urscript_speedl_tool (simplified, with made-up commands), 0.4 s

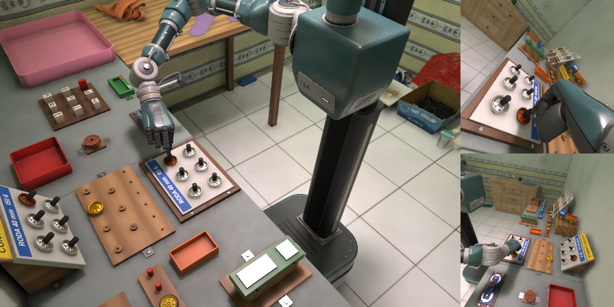R -178 704 704, 2 95 -32, 45 -30 -84, 0, tips 21 44 80, 17 48 124, 6 44 74, -10 40 66, -22 39 60. Base. Camera 765, 0 71 70, 100 0 0

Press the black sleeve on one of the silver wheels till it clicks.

speedl(in_tool([0.024, 0.152, 0.029, 0.00, 0.00, -0.06]), a=5)
rq_move(255)
set_thumb([0.000, 0.000, 0.000])
set_index([0.002, -0.003, 0.001])
set_middle([0.000, 0.000, 0.000])
set_ring([0.000, 0.000, 0.000])
set_little([0.000, 0.000, 0.000])
set_base([0.000, 0.000, 0.002])
